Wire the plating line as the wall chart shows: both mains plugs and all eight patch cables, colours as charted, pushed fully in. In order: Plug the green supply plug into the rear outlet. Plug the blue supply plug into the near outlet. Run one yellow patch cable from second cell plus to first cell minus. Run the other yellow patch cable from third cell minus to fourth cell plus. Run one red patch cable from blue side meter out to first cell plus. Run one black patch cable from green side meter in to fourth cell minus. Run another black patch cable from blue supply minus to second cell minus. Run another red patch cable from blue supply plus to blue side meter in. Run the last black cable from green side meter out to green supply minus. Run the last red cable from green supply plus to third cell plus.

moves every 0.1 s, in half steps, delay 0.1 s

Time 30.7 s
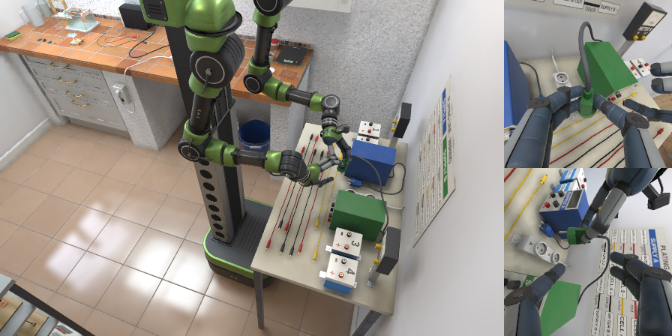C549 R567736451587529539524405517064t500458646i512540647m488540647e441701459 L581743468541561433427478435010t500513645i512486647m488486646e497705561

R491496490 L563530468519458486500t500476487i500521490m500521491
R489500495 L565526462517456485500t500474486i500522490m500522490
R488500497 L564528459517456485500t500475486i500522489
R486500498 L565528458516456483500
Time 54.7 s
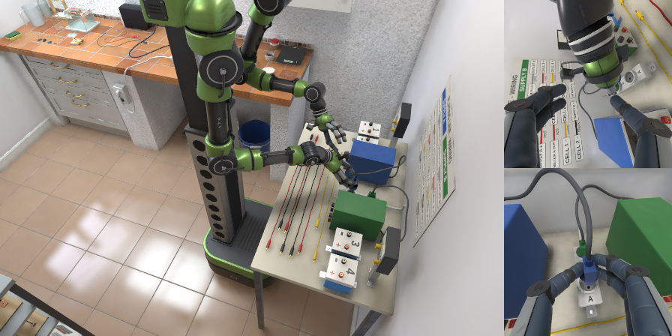C549 R591761460571558459455491411009t500488644i512515646m488515646e463707447 L577736487540529413493595529064t500541646i512461647m488460647e479699569

hold
hold
R497504501
R498510499501500498500
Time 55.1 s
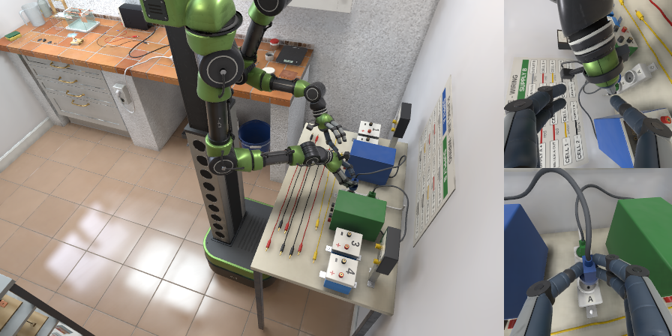C549 R591761459571558459455491411009t500488645i512514646m488515646e463707447 L577736487540529413493595529064t500541646i512461647m488460647e479699569

R498520499503498497500
R498528499506498496500
R497534501506496496500
R497534501
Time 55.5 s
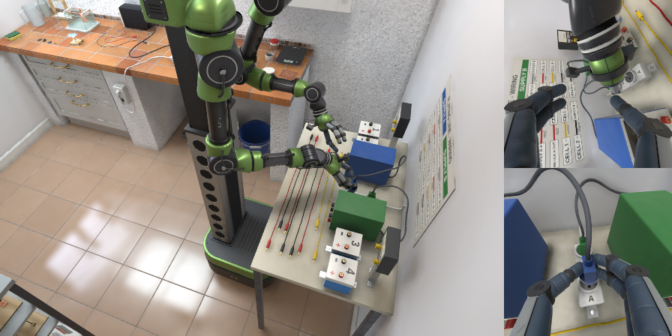C549 R591765460572557460456493410009t500488645i512514646m488515646e463707447 L577736487540529413493595529064t500541646i512461647m488460647e479699569

R496530498
R496526498
R498520499
R498518499
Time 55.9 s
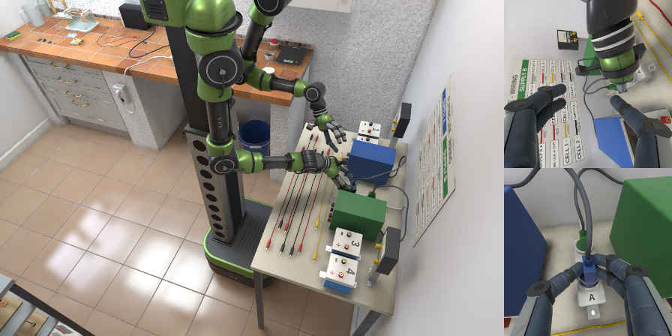C549 R591770460573557462457494410009t500488645i512514646m488515646e464707447 L577736487540529413493595529064t500541646i512461647m488460647e479699569

R498516499
R498518499
R498518499
R498522499
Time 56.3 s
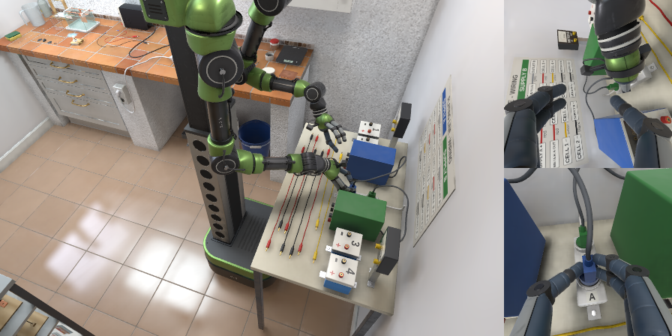C549 R591772460573557462457495410009t500488645i512514646m488515646e465707448 L577736487540529413493595529064t500541646i512461647m488460647e479699569

R496526498
R498528499
R498528499
R496530498
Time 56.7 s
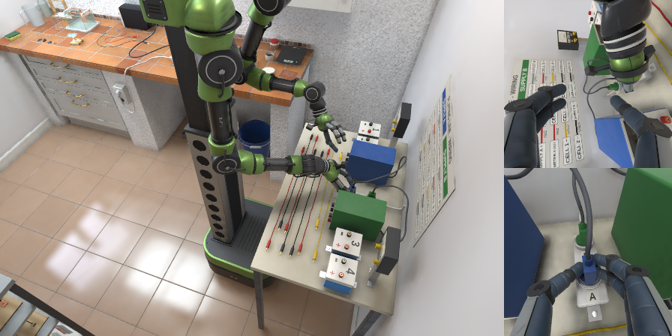C549 R592774460573556462457495410009t500488645i512514646m488515646e466707448 L576735487540529413493596529064t500541646i512461647m488460647e479699569

R496532498t500525485i500479490m500480491
R496530498
hold
hold
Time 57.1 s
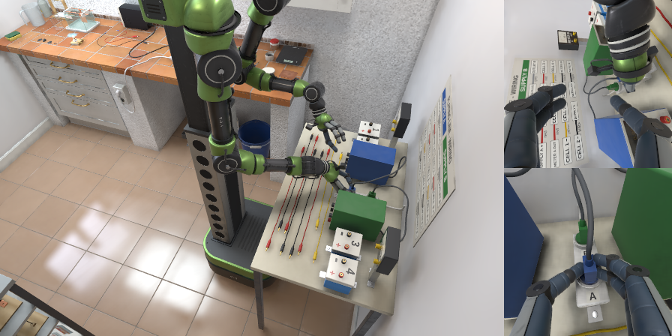C549 R592776460574556462457495410009t500489643i512515646m488515645e467707448 L576735487541529413493596529064t500541646i512461647m488460647e479698569

hold
R496524500
hold
hold
R496518500
